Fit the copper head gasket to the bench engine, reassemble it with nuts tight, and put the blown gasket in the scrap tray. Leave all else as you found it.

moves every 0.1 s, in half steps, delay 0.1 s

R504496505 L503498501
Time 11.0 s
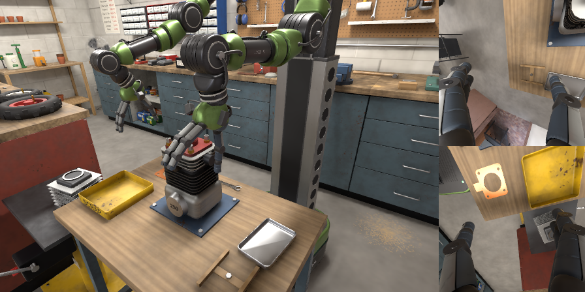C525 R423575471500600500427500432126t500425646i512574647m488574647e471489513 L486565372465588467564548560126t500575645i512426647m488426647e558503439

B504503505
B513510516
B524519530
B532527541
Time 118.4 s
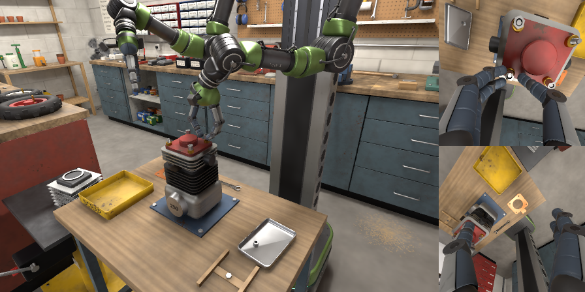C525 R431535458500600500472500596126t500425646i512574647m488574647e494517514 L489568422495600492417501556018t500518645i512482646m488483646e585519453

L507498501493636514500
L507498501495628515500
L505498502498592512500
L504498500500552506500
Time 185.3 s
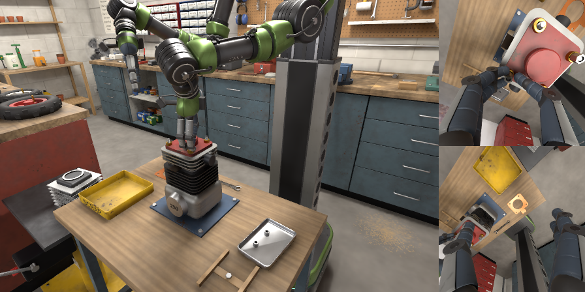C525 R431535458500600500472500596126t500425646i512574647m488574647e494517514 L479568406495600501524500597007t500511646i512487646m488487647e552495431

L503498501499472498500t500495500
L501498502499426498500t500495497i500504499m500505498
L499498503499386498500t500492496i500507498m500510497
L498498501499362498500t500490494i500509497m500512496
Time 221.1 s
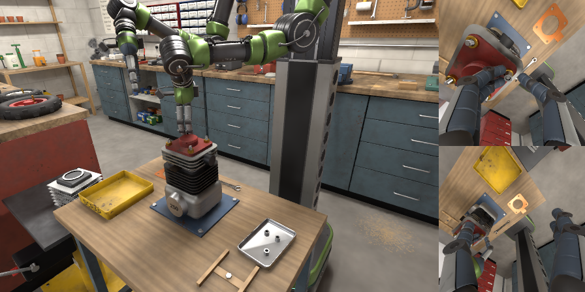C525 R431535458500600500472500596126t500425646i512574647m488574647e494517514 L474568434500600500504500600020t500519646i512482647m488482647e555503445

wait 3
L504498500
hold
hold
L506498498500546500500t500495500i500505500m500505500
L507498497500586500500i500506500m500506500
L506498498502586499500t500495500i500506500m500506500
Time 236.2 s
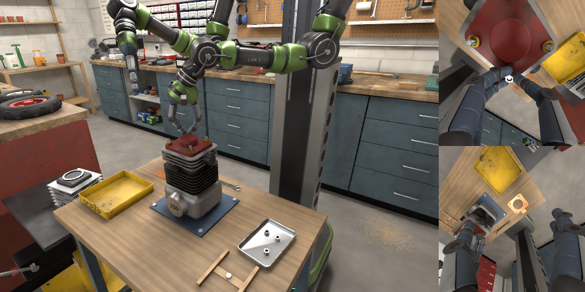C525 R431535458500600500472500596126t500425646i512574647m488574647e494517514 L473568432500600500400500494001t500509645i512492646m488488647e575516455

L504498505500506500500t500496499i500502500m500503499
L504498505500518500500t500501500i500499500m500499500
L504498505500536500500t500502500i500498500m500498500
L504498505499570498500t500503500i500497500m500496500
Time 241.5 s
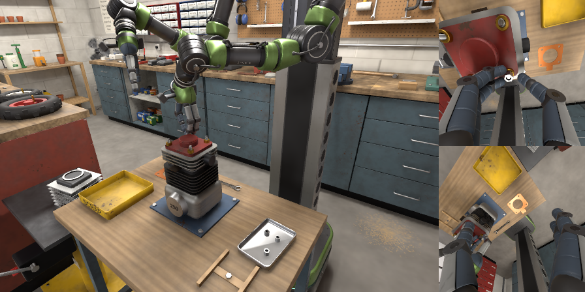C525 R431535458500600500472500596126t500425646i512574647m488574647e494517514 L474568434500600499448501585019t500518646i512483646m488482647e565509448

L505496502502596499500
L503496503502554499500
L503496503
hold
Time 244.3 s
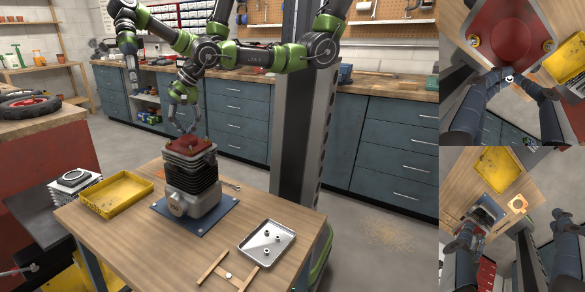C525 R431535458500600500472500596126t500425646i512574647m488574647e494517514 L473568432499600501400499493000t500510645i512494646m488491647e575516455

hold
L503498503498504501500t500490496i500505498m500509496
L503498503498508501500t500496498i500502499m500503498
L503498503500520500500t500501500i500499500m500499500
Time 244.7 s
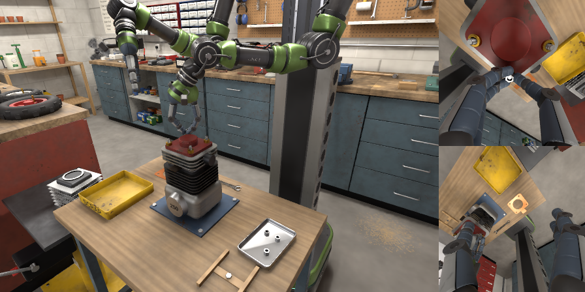C525 R431535458500600500472500596126t500425646i512574647m488574647e494517514 L473568432499600500400499493000t500510645i512494646m488491647e575516455

L503498503499536498500t500502500i500498500m500498500
L502498506499570498500t500503500i500497500m500497500
L502500506499602498500t500504500i500496500m500496500
L502498506499626498500t500507500i500491500m500493500
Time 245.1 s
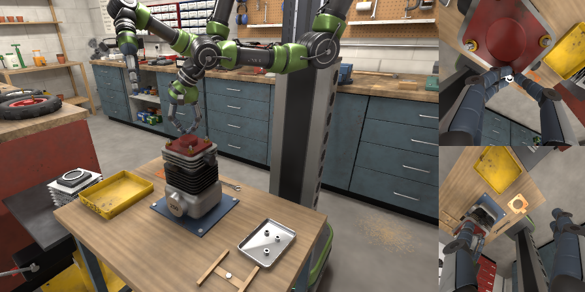C525 R431535458500600500472500596126t500425646i512574647m488574647e494517514 L473568432500600500401500510005t500512645i512491646m488488647e575515454

L504498505500636500500t500505501i500491500m500495500
L504498505501640502500i500491500
L503498503501640502500i500497500
L505498502501640502500
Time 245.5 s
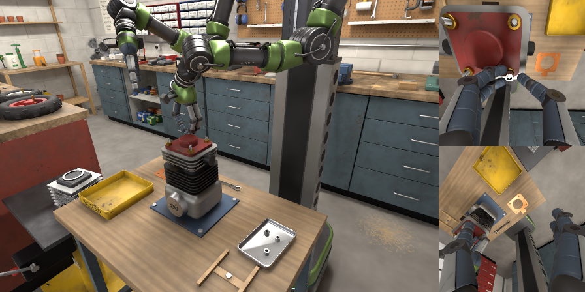C525 R431535458500600500472500596126t500425646i512574647m488574647e494517514 L474568433501600499432501574018t500518646i512482646m488483647e567511449

L505498502502634499500i500500501
L507496501502596499500
L505496502502554499500
Li500501500
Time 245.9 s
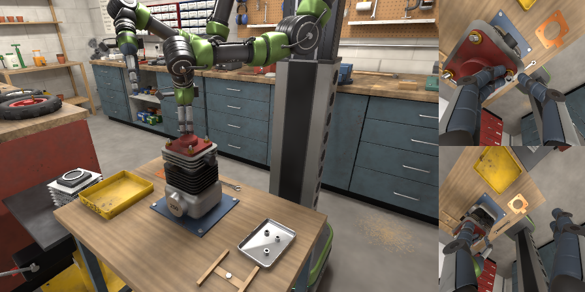C525 R431535458500600500472500596126t500425646i512574647m488574647e494517514 L474568434499600499499501600019t500518646i512482647m488482647e556503445

hold
hold
hold
L504498498500542500500t500494500i500505500m500506500
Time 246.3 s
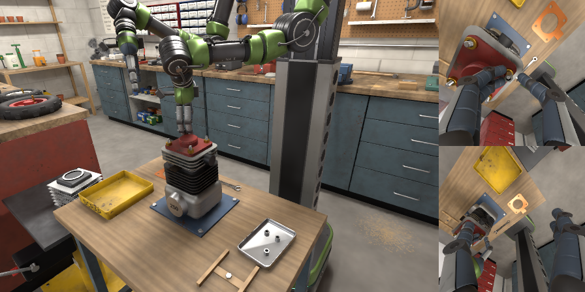C525 R431535458500600500472500596126t500425646i512574647m488574647e494517514 L474568434500600500508500600019t500518646i512482647m488482647e555502444

L504498498499576498500
L504496498499576498500t500494500i500505500m500506500
Lt500494500i500506500m500506500
L504496500500516500500t500494500i500506500m500501500
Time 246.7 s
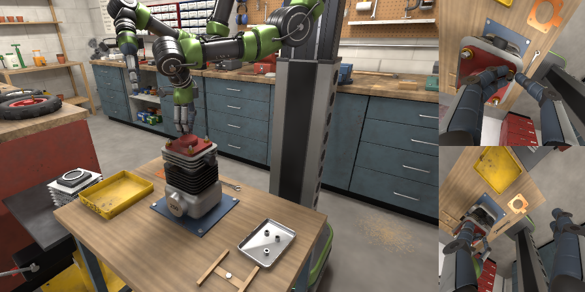C525 R431535458500600500472500596126t500425646i512574647m488574647e494517514 L474568433500600500537500593009t500513646i512487647m488487647e549497444

L504498500500494500500t500499499i500506499m500500499
L503498501500450500500i500506500
L501498502500406500500t500493497i500503499m500508498
L501498502501372502500t500488495i500505497m500511496
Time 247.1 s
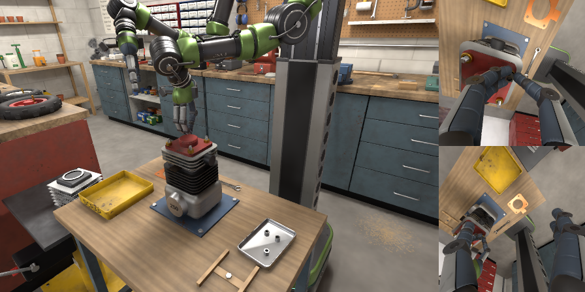C525 R431535458500600500472500596126t500425646i512574647m488574647e494517514 L474568433500600500537500593004t500511646i512492647m488487647e549497444

L501498502501358502500t500486495i500505497m500513496
L500496500501354502500t500486494i500506497m500513495
L500496500501352502500t500485493i500507496m500514494
L501496497501352502500
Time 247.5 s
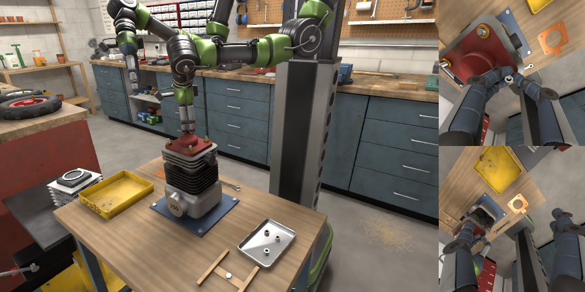C525 R431535458500600500472500596126t500425646i512574647m488574647e494517514 L474568433501600499465501594000t500509645i512494646m488489647e561507446

L501496497501352502500
L504496498500352504500i500507497m500513495
L504496498500360504500
L504496500498398505500
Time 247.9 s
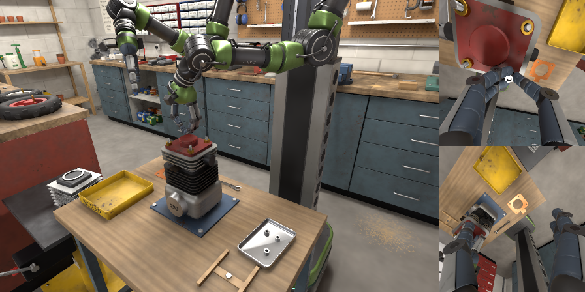C525 R431535458500600500472500596126t500425646i512574647m488574647e494517514 L473568433502600500407502537000t500509645i512494646m488490647e572514452

hold
hold
L503496503
hold
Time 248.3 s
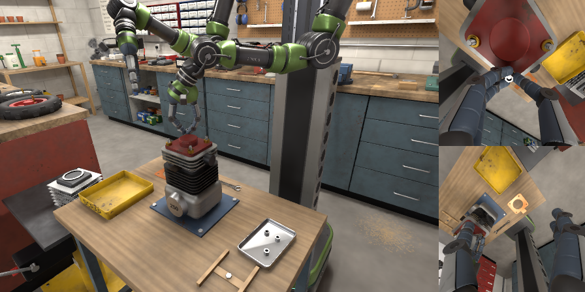C525 R431535458500600500472500596126t500425646i512574647m488574647e494517514 L473568432500600500400500494000t500509645i512493646m488490647e575516455

hold
L503498503500502500500t500493497i500504499m500506498
L503498503500508500500t500501500i500501500m500501500
L503498503500520500500t500502500i500499500m500499500
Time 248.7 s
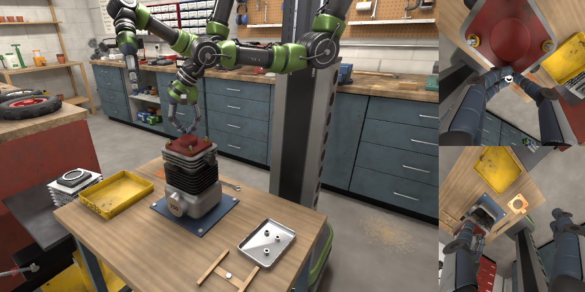C525 R431535458500600500472500596126t500425646i512574647m488574647e494517514 L473568432499600500400499494000t500509645i512493646m488490647e575516455

L504498505499536498500t500503500i500497500m500497500
L504500505499568498500t500503500i500496500m500496500
L502500506499602498500t500507500i500491500m500492500
L502498506500626500500i500491500m500495500
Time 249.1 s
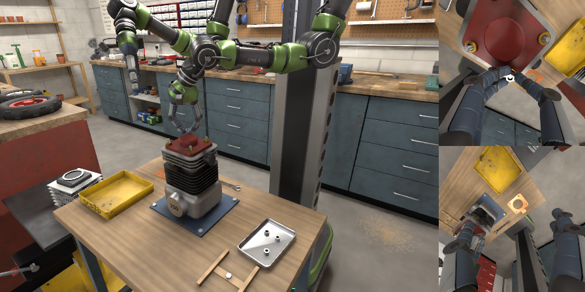C525 R431535458500600500472500596126t500425646i512574647m488574647e494517514 L473568433501600500401501517008t500513646i512489647m488487647e574515454

L502498504500638500500i500492500
L503496503501640502500i500497500
L505498502503640501500m500500499
L505498502503640501500i500501500
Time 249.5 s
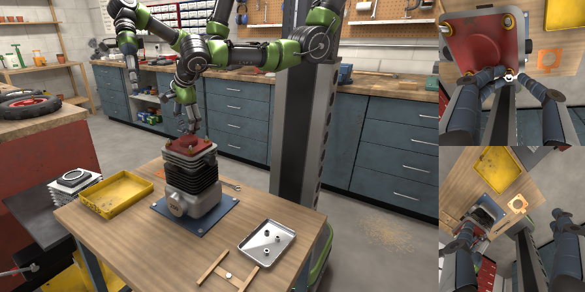C525 R431535458500600500472500596126t500425646i512574647m488574647e494517514 L474568434501600499440501580019t500518646i512482646m488483647e567511449

L505498502502632499500
L505496502502596499500
L505496502502554499500
L505496502
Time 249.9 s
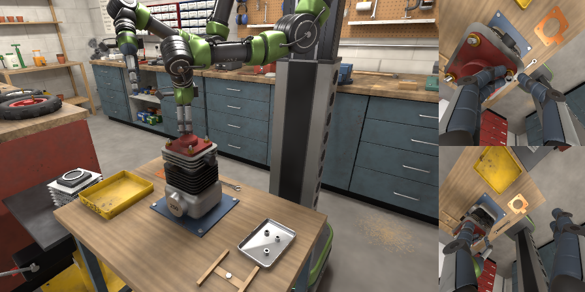C525 R431535458500600500472500596126t500425646i512574647m488574647e494517514 L474568434500600500503500600018t500518646i512483646m488483646e556503445

hold
hold
hold
L504498498498542501500t500494500i500504500m500504500
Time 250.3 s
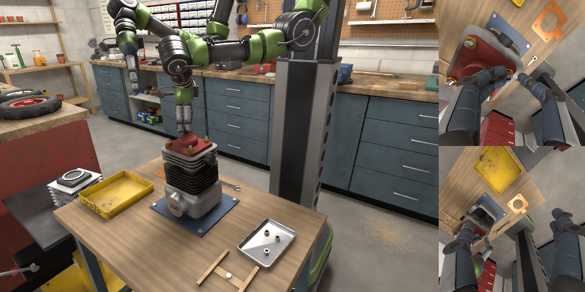C525 R431535458500600500472500596126t500425646i512574647m488574647e494517514 L474568434500600500508500600018t500518646i512483646m488483646e554502444

L503498497498576501500
L504496498500576500500t500494500i500504500m500504500
Lt500494500i500504500m500504500
Lt500494499i500504500m500504500
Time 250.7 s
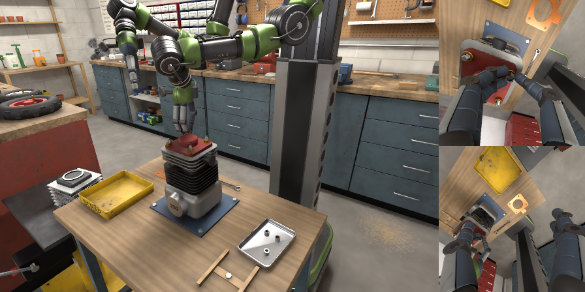C525 R431535458500600500472500596126t500425646i512574647m488574647e494517514 L474568433500600500540500592008t500512646i512487646m488486646e549498444

L504498500500492500500t500499499i500504500m500499500
L503498501500450500500i500505500m500499500
L501498502500406500500i500505500
L501498502500372500500i500505500
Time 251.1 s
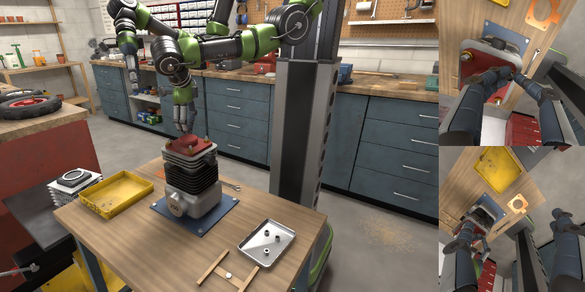C525 R431535458500600500472500596126t500425646i512574647m488574647e494517514 L474568433500600499531500595005t500511645i512491647m488486647e549497444

L501498502501358502500t500497499i500501499m500503499
L501498502501354502500t500492497i500504498m500507498
L502498499501352502500t500488494i500506496m500511495
L502496499501352502500t500488494i500507496m500512495
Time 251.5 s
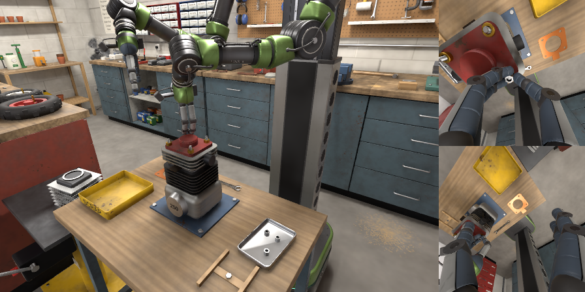C525 R431535458500600500472500596126t500425646i512574647m488574647e494517514 L473568433501600499456501590001t500509645i512495646m488486647e561507446

L502496499501352502500t500488495i500507497m500511496
L504496498500352504500
L506494498500360504500
L504494500498398505500
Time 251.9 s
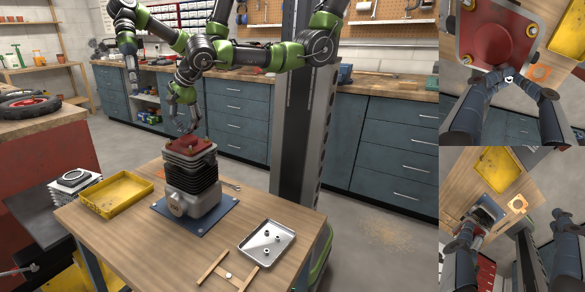C525 R431535458500600500472500596126t500425646i512574647m488574647e494517514 L473568432502600500404501528000t500508644i512497645m488489646e572514452

hold
hold
hold
hold
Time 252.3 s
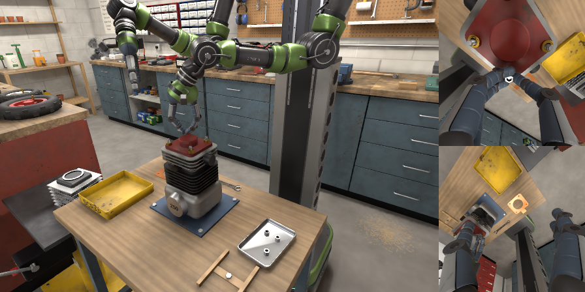C525 R431535458500600500472500596126t500425646i512574647m488574647e494517514 L473568432500600500400500494000t500508645i512497645m488489646e575516455

L504496505500500500500
hold
L504496505500502500500t500491495i500504497m500507497
L504498505500504500500t500498498i500497500m500502499
L504498505500512500500t500507500i500489501m500496500
L504498505500524500500t500510502i500487502m500494501
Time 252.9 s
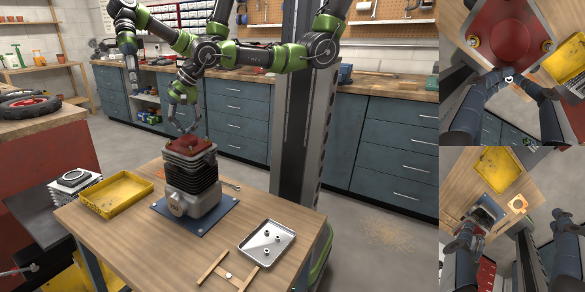C525 R431535458500600500472500596126t500425646i512574647m488574647e494517514 L473568432499600500400499494000t500509644i512495645m488488646e575516455

L505498507499552498500t500510502i500486502m500494501
L504498505497586499500t500505501i500489501
L502498504499616498500i500496500m500498500
L501498502500632500500i500501500
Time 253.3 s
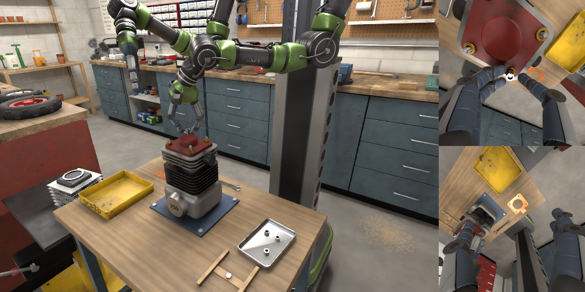C525 R431535458500600500472500596126t500425646i512574647m488574647e494517514 L474568433501600499403501525020t500519646i512481647m488483647e574515454

L503498501503638501500
L503498503503640501500
L505496502501640502500
L506496504500642500500
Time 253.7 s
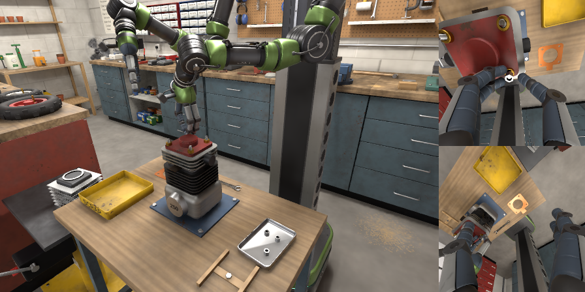C525 R431535458500600500472500596126t500425646i512574647m488574647e494517514 L474568433500600499448501585019t500519646i512483646m488482647e566510448

L508496503502618499500
L505496502502576499500
hold
hold
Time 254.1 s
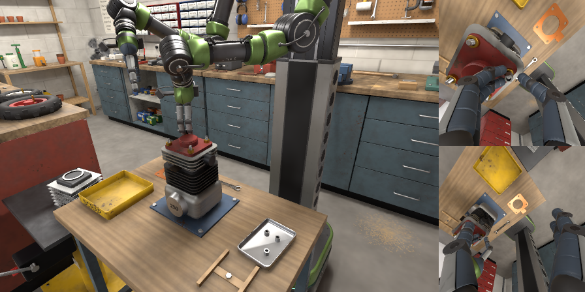C525 R431535458500600500472500596126t500425646i512574647m488574647e494517514 L474568434500600500506500600019t500519646i512483647m488482647e555503445

hold
hold
L504498500500540500500t500495500i500504500m500504500
L504498498500576500500i500505500m500505500
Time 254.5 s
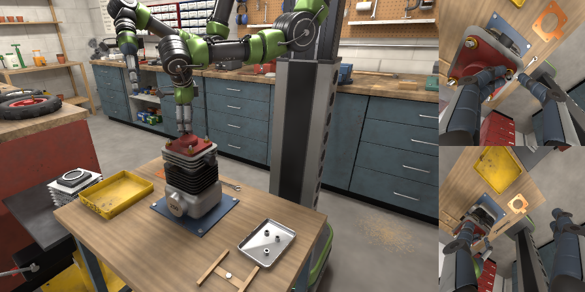C525 R431535458500600500472500596126t500425646i512574647m488574647e494517514 L474568434500600500509500600019t500519646i512483647m488482647e554502444

L504496500500576500500t500495500i500505500m500505500
L504498500t500494500i500505500m500505500
Lt500495500i500505500m500505500
L504498500500492500500t500494500i500505500m500506500
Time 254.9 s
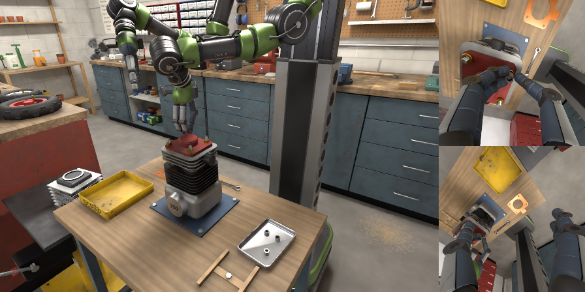C525 R431536458500600500472500596126t500425646i512574647m488574647e494517514 L474568433500600500543500590006t500512646i512489647m488487647e549497444

L503498503500450500500t500499500i500505500m500507500
L502498504500406500500i500501500m500508499
L499498503500372500500t500495497i500503498m500505497
L499498503501358502500t500488495i500506497m500508496
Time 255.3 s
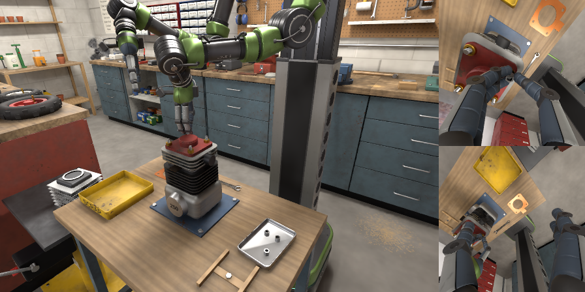C525 R431535458500600500472500596126t500425646i512574647m488574647e494517514 L474568433500600499514501599003t500511646i512492647m488490648e552500444

L499498503501354502500t500484492i500510495m500511494
L500496500501352502500t500485493m500512494
L499496498501352502500m500513494
L501496497502352504500i500510496m500512495
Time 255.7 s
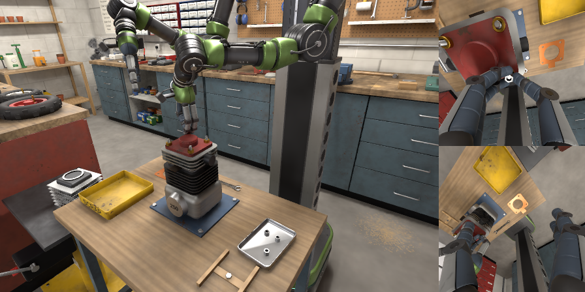C525 R431535458500600500472500596126t500425646i512574647m488574647e494517514 L473568433501600499438502578000t500508645i512493646m488490647e564509448

L504496498502354504500
L504496498500362504500
L504494500499400503500
L503494501499444503500
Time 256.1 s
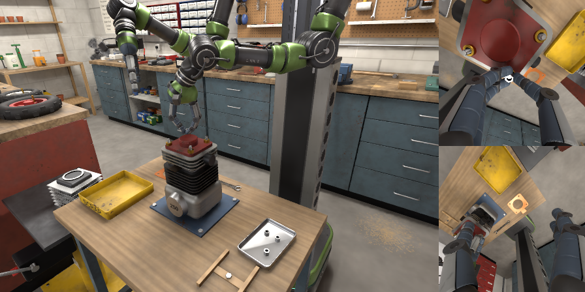C525 R431535458500600500472500596126t500425646i512574647m488574647e494517514 L473568432501600500400501509000t500508645i512493646m488491647e574515453

hold
L503496503
hold
hold
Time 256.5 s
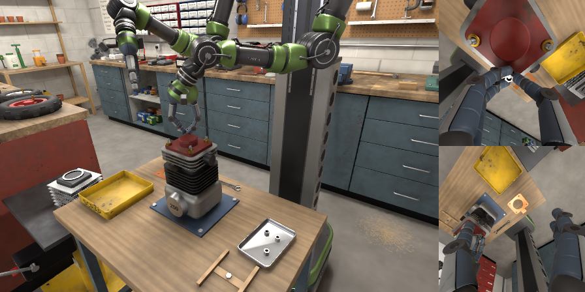C525 R431535458500600500472500596126t500425646i512574647m488574647e494517514 L473568432499600500400499493000t500508645i512493646m488491647e575516455

L503496503499502498500t500493497i500505498m500506498
L505498502499508498500t500501500i500501500m500501500
L503498503499518498500t500502500i500499500m500499500
L503498503500536500500t500502500i500497500m500497500
L504498505499570498500t500503500i500496500m500496500
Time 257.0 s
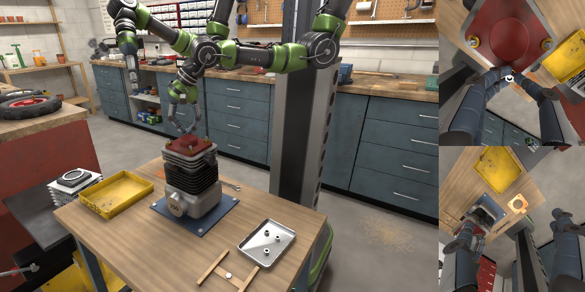C525 R431535458500600500472500596126t500425646i512574647m488574647e494517514 L473568432500600500400500498003t500511646i512491647m488490647e575516455

L504500505499602498500t500507500i500492500m500492500
L502498506499626498500i500492499m500494499
L504500505500636500500i500492499
L503496503503640501500t500502500i500497500
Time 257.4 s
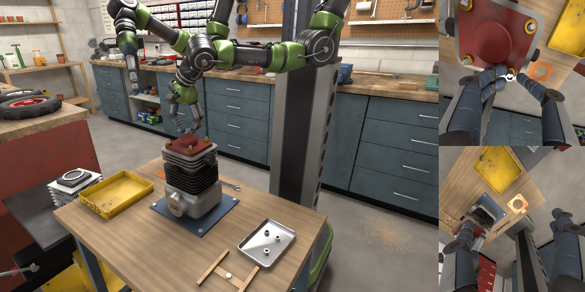C525 R431535458500600500472500596126t500425646i512574647m488574647e494517514 L473568433501600499414501551017t500517646i512483646m488483647e572514452

L505498502503642501500
L505496502503640501500i500501500
L505496502502634499500i500501500
L505496502502596499500
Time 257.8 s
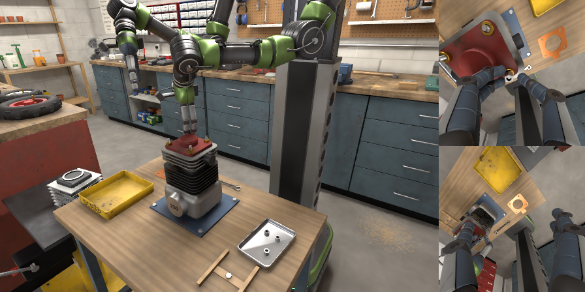C525 R431535458500600500472500596126t500425646i512574647m488574647e494517514 L474568434500600499475501597019t500518646i512482646m488482646e562507446

L505496502502554499500
hold
hold
hold
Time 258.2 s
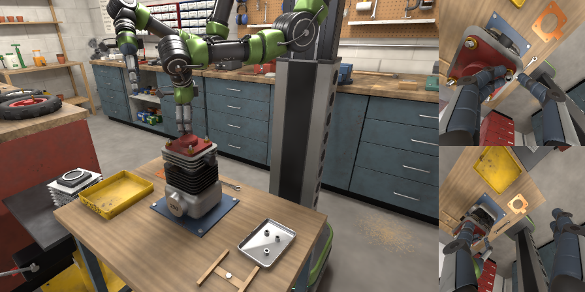C525 R431535458500600500472500596126t500425646i512574647m488574647e494517514 L474568434500600500508500600019t500518646i512482646m488482646e554502444

hold
L504498498498542501500t500495500i500504500m500505500
L504498498498576501500
L504498498500576500500t500495500i500504500
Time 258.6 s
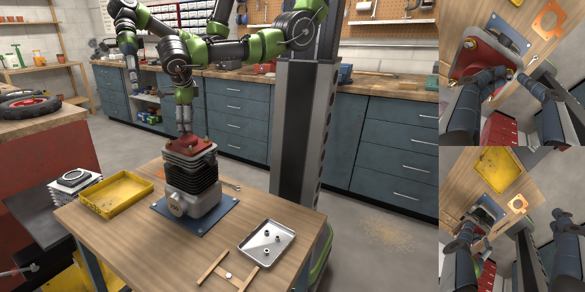C525 R431535458500600500472500596126t500425646i512574647m488574647e494517514 L474568433500600499518501598015t500516646i512484646m488484646e554501444

L504498500502546499500t500495500i500504500m500505500
L504498500502516499500t500495500i500504500m500505500
L504496500500492500500t500495500i500504500m500499500
L503498501500450500500t500500499i500504501m500499500
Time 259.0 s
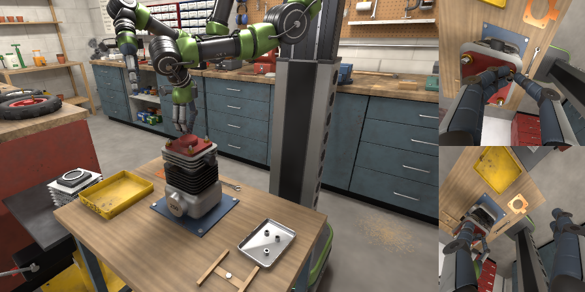C525 R431535458500600500472500596126t500425646i512574647m488574647e494517514 L474568433500600500543500590005t500511646i512489646m488488647e548497444

L501498502498406501500t500500499i500504500
L501498502500372500500i500505500
L501498502501358502500t500495499i500502499m500503499
L501498502501354502500t500490496i500505497m500508497
